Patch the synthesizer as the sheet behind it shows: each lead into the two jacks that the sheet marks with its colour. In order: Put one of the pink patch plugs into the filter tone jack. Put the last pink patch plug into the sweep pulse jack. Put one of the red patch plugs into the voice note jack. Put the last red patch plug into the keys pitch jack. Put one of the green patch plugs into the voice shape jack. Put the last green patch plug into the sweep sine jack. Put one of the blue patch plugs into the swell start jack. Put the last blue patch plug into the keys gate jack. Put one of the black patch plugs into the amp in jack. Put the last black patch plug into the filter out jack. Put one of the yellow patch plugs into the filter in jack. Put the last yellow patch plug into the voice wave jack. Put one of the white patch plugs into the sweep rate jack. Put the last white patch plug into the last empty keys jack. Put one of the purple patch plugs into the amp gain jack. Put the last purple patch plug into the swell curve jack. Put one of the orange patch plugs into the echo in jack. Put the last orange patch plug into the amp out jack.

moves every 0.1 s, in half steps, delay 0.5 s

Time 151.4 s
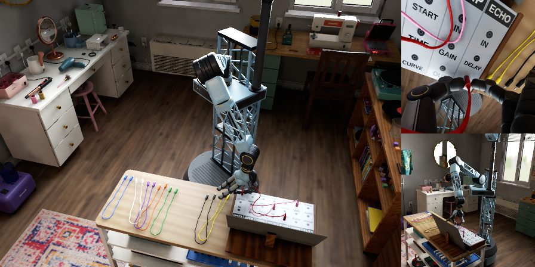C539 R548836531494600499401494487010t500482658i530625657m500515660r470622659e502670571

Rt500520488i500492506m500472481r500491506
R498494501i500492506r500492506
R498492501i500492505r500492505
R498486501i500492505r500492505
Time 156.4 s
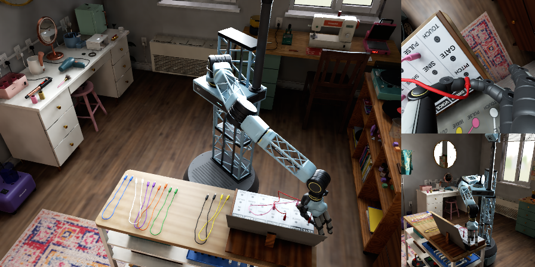C539 R626833483506600498558495419005t500483657i530595677m500512659r470595677e542723558

hold
hold
R500506500
R499512503
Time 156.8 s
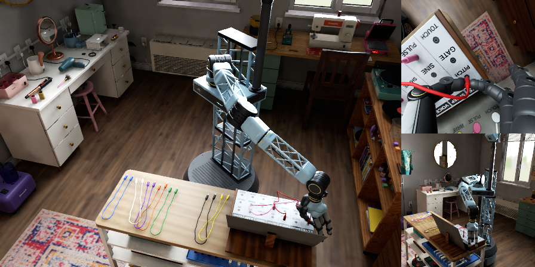C539 R626835483506600498558495419006t500483657i530595677m500512659r470595677e542725558

R499516503
R499518503
R499518503
R499518503
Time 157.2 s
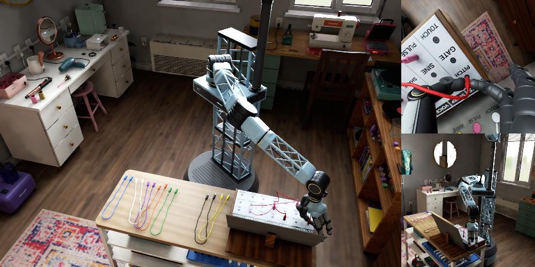C539 R626835483506600498558495419006t500483657i530595677m500512659r470595677e542725558

R499524503
R499528503
R499528503
hold
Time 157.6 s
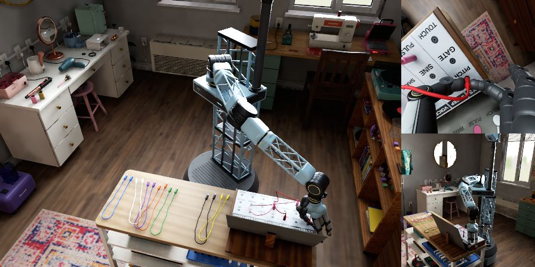C539 R626837483506600498558494419006t500484657i530595677m500512659r470595677e542726558

R501512502
R501506502
R501502502
R501500502t500514492m500477485
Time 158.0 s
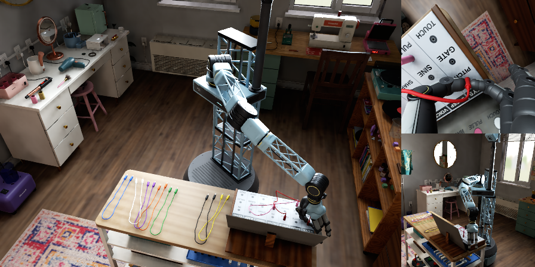C539 R626839483507600498558494419006t500484656i530595677m500513659r470595677e543728558

Rt500505498m500491496
R501500502t500499500m500499500
Rm500500501
Rt500499500m500500499
Rt500499499m500500499
Rt500497499m500502499
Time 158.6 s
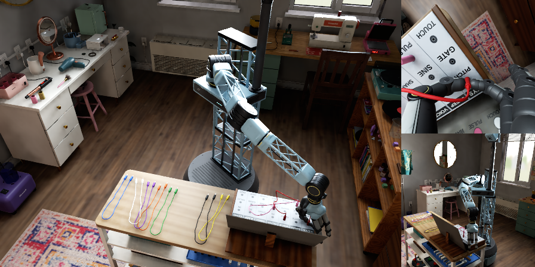C539 R626838483506600498558495419006t500484657i530595677m500513659r470595677e543727558

Rt500494500i500510495m500506500r500510495
Rt500494501i500517491m500507501r500517491
Rt500497501i500522486m500504501r500522486
Rt500500501i500518487r500518487
Rr500512491
Ri500508494r500508494
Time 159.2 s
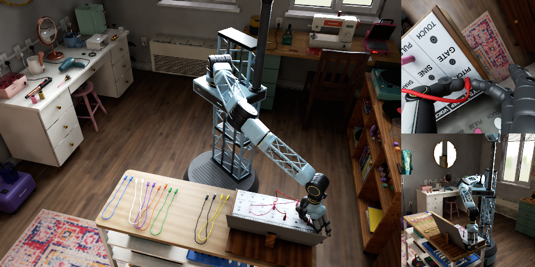C539 R626839483506600498558495419012t500481656i530595676m500516659r470595676e543727558

hold
Rr500502498
R500498500i500501499
R500490500
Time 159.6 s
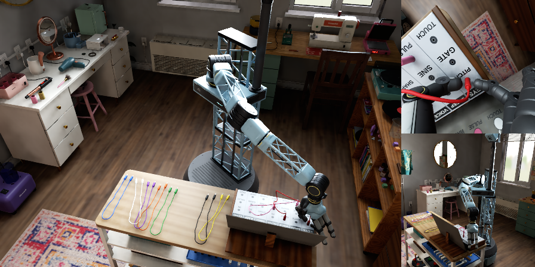C539 R626839483506600498558495419021t500477657i530618662m500521660r470618662e543727558

R500474500r500503497
R498442501
R498410501
R496388501
R493384505500502500500
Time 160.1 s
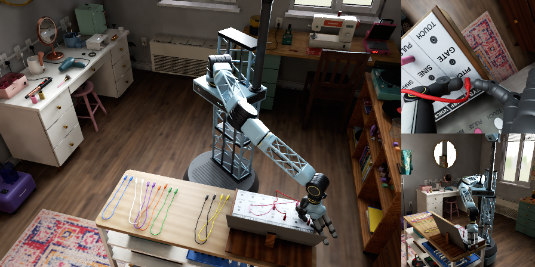C539 R626838483506600498558495419020t500477657i530624658m500521660r470622659e543727558

R472404512500510500500e461420503
R445432520500520500500e438422505
R414462533500532500500
R391488541500540500500
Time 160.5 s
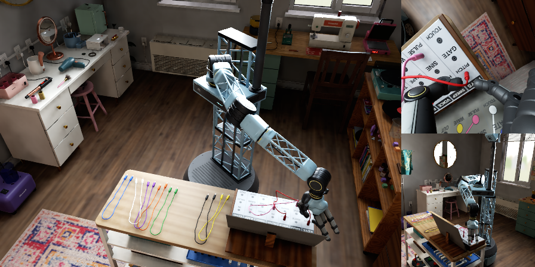C539 R626824483506600498558494419020t500477658i530624657m500521660r470622659e539716558

R382498544499544498500
R381500547499546498500
R381500547500546500500
R381500547500546500500e424432536
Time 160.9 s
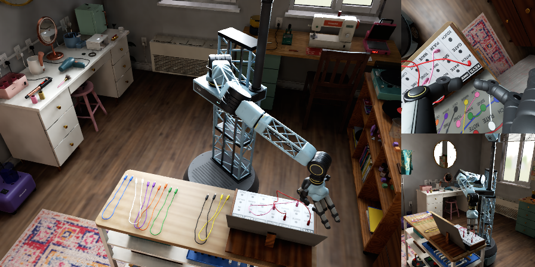C539 R620807485506600496552493415020t500477658i530624657m500521660r470622659e531703559

R380500545498546501500e431432539
R382500544499546503500e436440540
R382500544501546502500e441444542
R382500544501544502500e446444545
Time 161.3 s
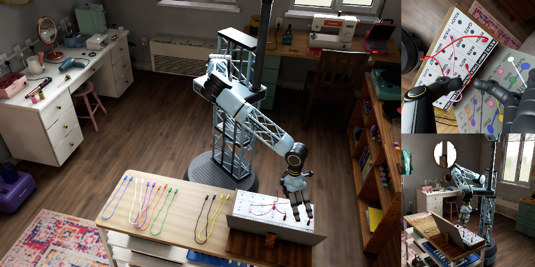C539 R593805496505600492518491402020t500477658i530624657m500521660r470622659e503685564

R383500546499544503500e450446545
R383500546499546503500e455448546
R382500544499546503500e459452546
R383500542499544503500e464456547
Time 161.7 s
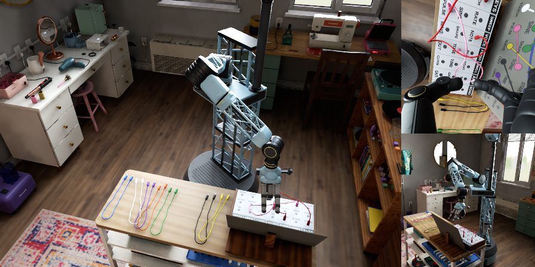C539 R571805504502599489488489401020t500477658i530624657m500521660r470622659e492674571

R382500544501544502500e466458546
R382500544501546502500
R384500544499546503500
R384500544499544504500
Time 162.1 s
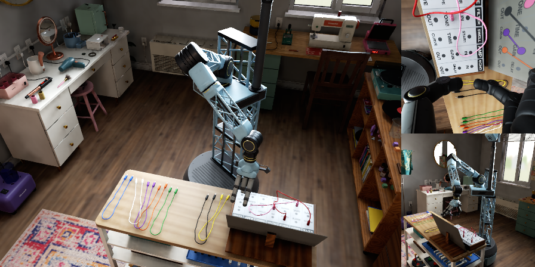C539 R545805514497599488455488411020t500477658i530624657m500521660r470622659e481662581

R382498544501544504500
R382500544501546504500
R384504544499546504500e477480536
R391512539499546504500e480488526
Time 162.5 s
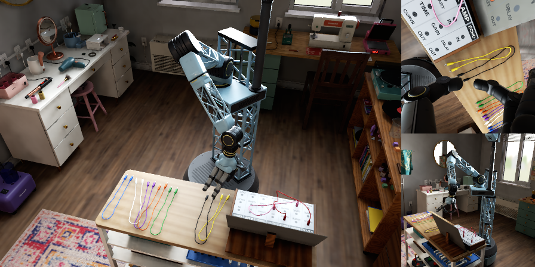C539 R520805523492599489429486431020t500477658i530624657m500521660r470622659e474653591

R402536535501544504500e480510505
R411564532501544504500e479532484
R425588527501546504500e483550466
R432596524501546504500e485562457
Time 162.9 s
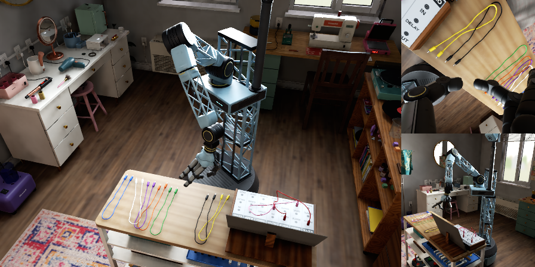C539 R491805534486599493408484463020t500477658i530624657m500521660r470622659e465646603

R440594522501542504500e485564457
R445584520501536504500e485562463
R464558513499524503500
R481530507499512503500
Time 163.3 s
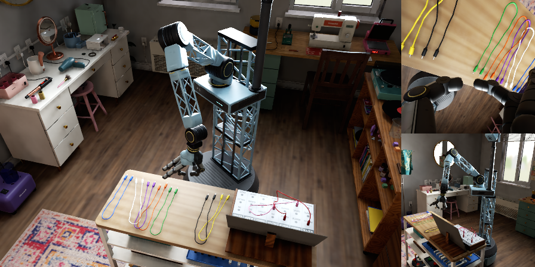C539 R471815542482598499402482496020t500477658i530624657m500521660r470622659e460652601

R492508503
hold
R500500500500500500500
hold
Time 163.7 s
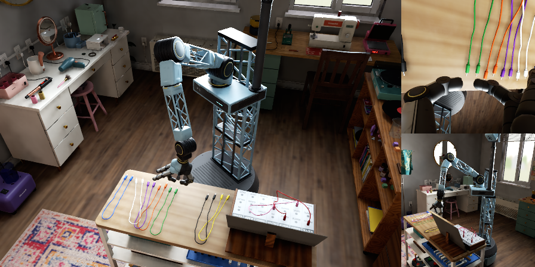C539 R459833546481598505405480522020t500477658i530624657m500521660r470622659e457662595

hold
R500506500
R501516502
R501534502
